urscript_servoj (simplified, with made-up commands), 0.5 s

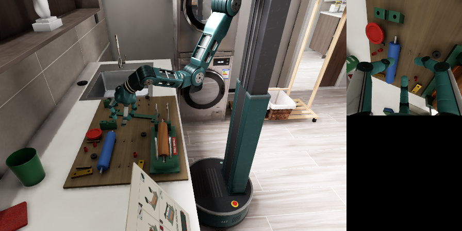R joints -34 26 86 -35 -71 -128, 566 248 132, 26 9 -96, -93 28 -22, 51, tips 0 -34 152, 30 17 152, -29 17 152. Torso joints 835. Base. Camera 364 1038 672, -3 -83 -56, -100 5 -2
servoj([-0.6005, 0.4569, 1.5041, -0.6099, -1.2399, -2.2275])
rq_move(166)
set_thumb([0.000, -0.034, 0.152])
set_index([0.030, 0.017, 0.152])
set_middle([-0.029, 0.017, 0.152])
set_torso([0.835])
set_base([0.000, 0.000, 0.0000])

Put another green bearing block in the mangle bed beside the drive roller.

servoj([-0.3580, 0.5303, 1.2684, -0.5803, -0.9962, -2.1335])
rq_move(165)
set_index([0.030, 0.018, 0.152])
set_middle([-0.030, 0.017, 0.153])
